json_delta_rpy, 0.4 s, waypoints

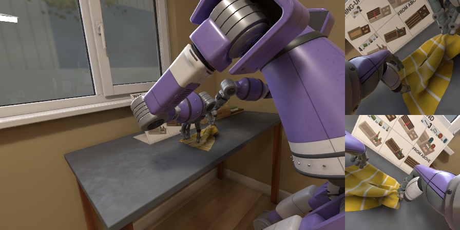R 434 -194 72, 1 0 -100, 100 -1 1, 0, tips 16 35 124, 21 46 124, 5 46 124, -13 47 121. L 427 -34 29, 2 0 -100, -100 7 -2, 56, tips 15 -11 124, 21 -82 125, 4 -82 126, -12 -83 122. Base. Camera -130 547 329, 75 -62 -21, -65 -76 -8

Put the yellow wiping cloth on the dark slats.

{"right": {"position": {"x": 0.0, "y": -0.1, "z": 0.0}, "thumb": {"thumb_x": 3.2, "thumb_y": 28.5, "thumb_z": -12.3}, "index": {"index_x": -2.8, "index_y": -15.5, "index_z": -7.6}, "middle": {"middle_x": 0.0, "middle_y": -6.7, "middle_z": -3.8}, "ring": {"ring_x": 0.0, "ring_y": -0.1, "ring_z": 0.0}}, "left": {"position": {"x": 0.3, "y": 1.0, "z": -13.7}, "thumb": {"thumb_x": 0.0, "thumb_y": -0.4, "thumb_z": 0.8}, "index": {"index_x": -0.3, "index_y": 0.0, "index_z": 0.0}, "middle": {"middle_x": 0.0, "middle_y": -0.1, "middle_z": 0.0}, "ring": {"ring_x": -0.3, "ring_y": -0.6, "ring_z": -0.5}}, "base": {"forward": 0.0, "left": -0.1, "turn_left": 0.0}}
